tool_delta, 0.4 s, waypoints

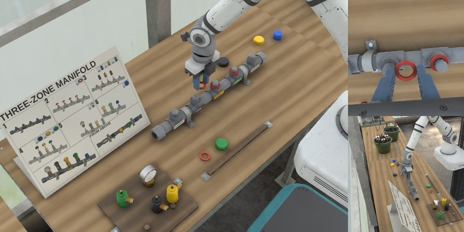R 88 1109 1003, 1 100 0, 74 0 67, 32. Base. Camera 1228, 0 79 61, 100 0 0

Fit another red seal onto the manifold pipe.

R491468511500500500490 B500500500
